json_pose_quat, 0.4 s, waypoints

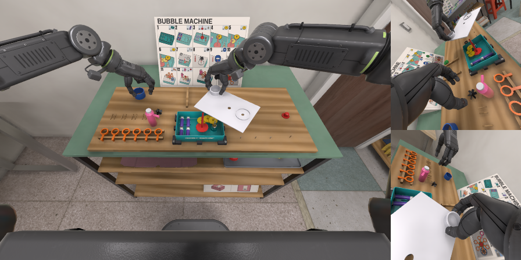R 548 -68 174, 0 1 -100, 64 77 1, 32, tips 12 16 104, 19 60 105, 6 61 105, -8 35 48, -18 35 43. L 549 190 160, 0 0 -100, -31 95 0, 42, tips 13 -12 105, 20 -66 105, 6 -67 105, -8 -33 55, -18 -33 50. Base. Head 0 54. Camera 127 1 523, 58 0 -82, 0 -100 0
{"right": {"position": [0.548, -0.068, 0.174], "rotation": [0.004, -0.340, -0.940, -0.006], "gripper": 0.032, "thumb": [0.012, 0.016, 0.104], "index": [0.019, 0.060, 0.105], "middle": [0.006, 0.061, 0.105], "ring": [-0.008, 0.035, 0.048], "little": [-0.018, 0.035, 0.043]}, "left": {"position": [0.549, 0.190, 0.160], "rotation": [0.001, -0.156, 0.988, 0.000], "gripper": 0.042, "thumb": [0.013, -0.012, 0.105], "index": [0.020, -0.066, 0.105], "middle": [0.006, -0.067, 0.105], "ring": [-0.008, -0.033, 0.055], "little": [-0.018, -0.033, 0.050]}, "base": [0.000, 0.000, 0.000], "head": [0.002, 0.951]}

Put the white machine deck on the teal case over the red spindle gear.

{"right": {"position": [0.535, -0.001, 0.173], "rotation": [0.007, -0.166, -0.986, -0.008], "gripper": 0.017, "thumb": [0.015, 0.044, 0.095], "index": [0.018, 0.047, 0.102], "middle": [0.005, 0.048, 0.101]}, "left": {"little": [-0.018, -0.032, 0.050]}, "base": [0.000, 0.000, 0.001]}
